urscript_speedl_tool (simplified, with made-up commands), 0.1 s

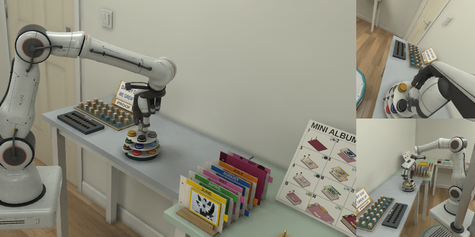R -85 667 1429, 0 100 0, -34 0 94, 45, tips 22 34 176, 34 100 178, 9 100 178, -14 57 94, -30 56 84. Base. Camera 1595, 3 40 91, 100 -8 0

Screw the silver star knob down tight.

speedl(in_tool([-0.005, -0.002, 0.007, -0.01, 0.00, 0.08]), a=5)
rq_move(179)
set_thumb([0.001, 0.029, 0.000])
set_index([0.000, -0.019, 0.000])
set_middle([0.000, -0.040, -0.010])
set_ring([0.000, 0.000, 0.000])
set_little([0.000, 0.000, 0.000])
set_base([0.000, 0.000, 0.00])
